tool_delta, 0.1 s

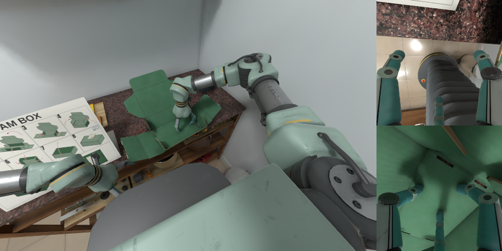R -31 560 460, 0 100 0, 56 0 -83, 74, tips 0 -45 146, 41 23 146, -37 23 145. L -285 559 150, 9 98 18, 43 -20 88, 142, tips 0 81 147, 71 -41 147, -71 -41 147. Base. Head -24 51. Camera 1396, 0 78 62, 100 0 0

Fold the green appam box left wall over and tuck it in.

R501502512500500500501i498499501m496499502 L486530458506502492500t500503499i500500500m500500500 B500500500
